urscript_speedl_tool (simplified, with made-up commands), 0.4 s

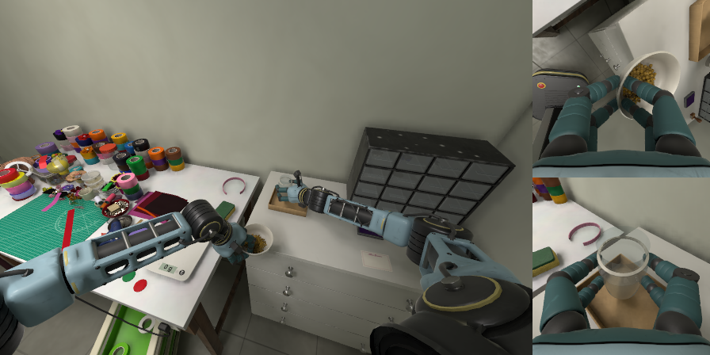R 79 567 638, -43 44 79, 88 0 48, 51, tips 18 -31 130, 19 35 131, -19 36 131, -19 -31 131. L -67 535 336, 29 91 28, 67 -40 62, 0, tips 18 8 130, 19 -7 130, -19 -7 131, -19 8 131. Camera 642, 0 62 78, 100 0 0

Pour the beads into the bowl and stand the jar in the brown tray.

right: speedl(in_tool([-0.031, 0.001, 0.015, 0.00, 0.02, -0.01]), a=5)
right: rq_move(174)
right: set_thumb([0.000, 0.000, 0.000])
right: set_index([0.000, 0.000, 0.000])
right: set_middle([0.000, 0.000, 0.000])
right: set_ring([0.000, 0.000, 0.000])
left: speedl(in_tool([0.000, 0.000, 0.000, 0.00, 0.00, 0.00]), a=5)
left: rq_move(255)
left: set_thumb([0.000, 0.000, 0.000])
left: set_index([0.000, 0.000, 0.000])
left: set_middle([0.000, 0.000, 0.000])
left: set_ring([0.000, 0.000, 0.000])
